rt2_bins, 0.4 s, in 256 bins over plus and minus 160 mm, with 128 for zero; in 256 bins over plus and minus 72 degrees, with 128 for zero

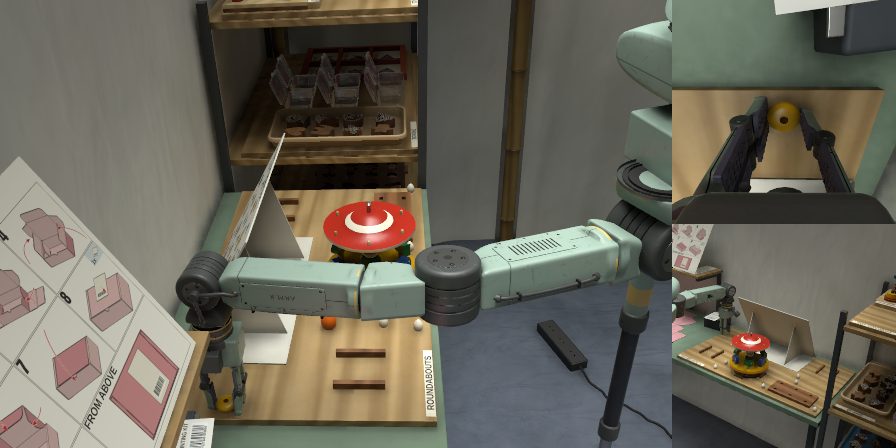R 922 -109 35, 1 0 -100, 94 -33 1, 34. Base. Camera 933 808 916, -20 -83 -53, -96 27 -6

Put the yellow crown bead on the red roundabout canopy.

0 126 129 144 128 128 127 186 128 128 128
